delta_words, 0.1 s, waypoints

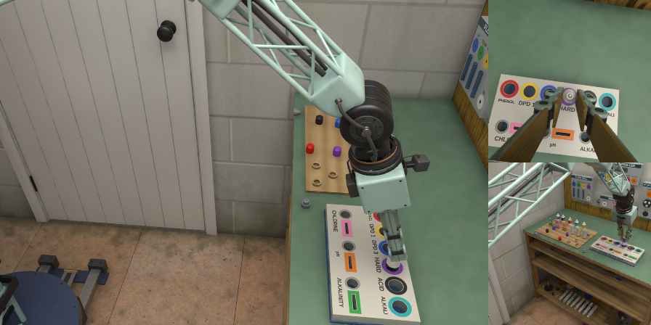R 313 721 598, 34 94 -3, -10 0 -99, 27. Camera 821, 0 64 77, 100 0 0

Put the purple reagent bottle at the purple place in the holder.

R right 1 down 7 tipaway 0 close 3
